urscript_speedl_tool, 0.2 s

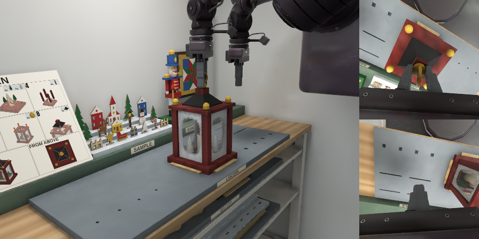R 205 150 1056, 0 100 0, -42 0 -91, 0. L 64 122 888, 0 100 0, -29 0 -96, 25. Base. Camera 391, -1 26 97, 100 3 0

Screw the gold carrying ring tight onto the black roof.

speedl(in_tool([0.002, -0.001, 0.000, 0.00, 0.00, 0.00]), a=5) # right
rq_move(255) # right
speedl(in_tool([0.001, 0.002, 0.000, 0.00, 0.00, 0.65]), a=5) # left
rq_move(154) # left
set_base([0.000, 0.000, 0.00])
